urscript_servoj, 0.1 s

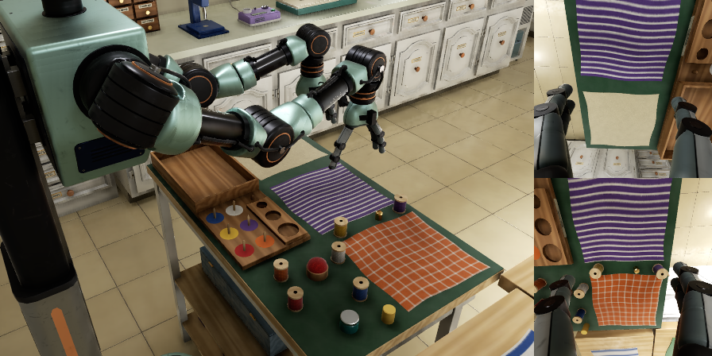R joints 51 -16 55 -10 -107 9, 637 -93 179, 0 0 -100, 100 0 0, 126, tips 0 -75 146, 12 74 147, -12 74 147. L joints 51 -15 56 -10 -107 9, 637 102 178, 0 0 -100, -100 0 0, 126, tips 0 75 145, 12 -74 147, -12 -74 147. Torso joints 795. Base. Camera -103 -879 827, 43 71 -56, 85 -53 -2
servoj([0.8909, -0.2786, 0.9538, -0.1827, -1.8609, 0.1632]) # right
rq_move(0) # right
set_thumb([0.000, -0.075, 0.146]) # right
set_index([0.012, 0.074, 0.147]) # right
set_middle([-0.012, 0.074, 0.147]) # right
servoj([0.8834, -0.2630, 0.9689, -0.1771, -1.8655, 0.1567]) # left
rq_move(0) # left
set_thumb([0.000, 0.075, 0.145]) # left
set_index([0.012, -0.074, 0.147]) # left
set_middle([-0.012, -0.074, 0.147]) # left
set_torso([0.795])
set_base([0.000, 0.000, 0.0000])

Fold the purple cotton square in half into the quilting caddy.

servoj([0.8877, -0.2789, 0.9577, -0.1834, -1.8607, 0.1626]) # right
servoj([0.8806, -0.2639, 0.9719, -0.1785, -1.8651, 0.1563]) # left
set_torso([0.770])
